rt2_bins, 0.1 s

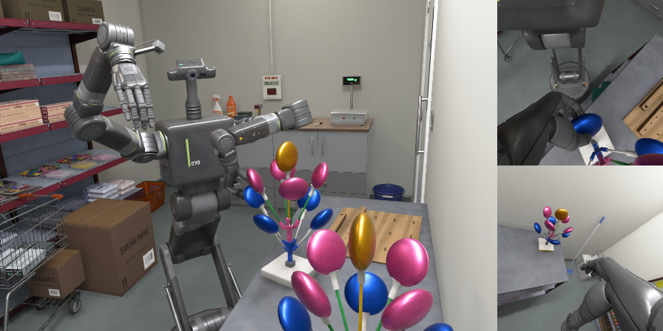R 519 -323 1408, -1 0 -100, 100 0 -1, 96, tips 15 -12 123, 21 106 124, 4 106 125, -13 107 122, -28 104 102. L 317 68 1078, 43 55 -71, 76 20 62, 32, tips 15 -23 126, 22 -70 125, 4 -70 127, -10 -40 66, -21 -39 59. Base. Camera 1467 -534 1547, -85 44 -28, 47 88 -6

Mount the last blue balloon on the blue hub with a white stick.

0 128 128 128 128 128 128 0 128 128 128 128 128 128 128 128 128 128 128 128 128 128 128 128 129 127 127 126 127 209 128 128 128 128 128 128 128 128 128 128 128 128 128 128 128 128 128 128
